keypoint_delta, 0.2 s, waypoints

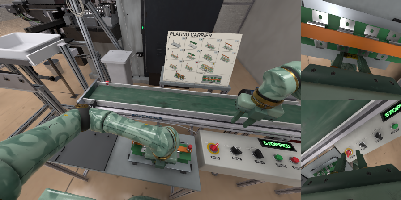R 360 381 245, 0 100 0, 88 0 -48, 31. L 39 524 141, 0 100 0, 99 0 -16, 39. Base. Head 9 46. Camera 1374, 0 72 70, 100 0 0

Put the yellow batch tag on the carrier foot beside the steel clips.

R501500501498500498498500498 L499504500491500502510500499 B500500500 E502500
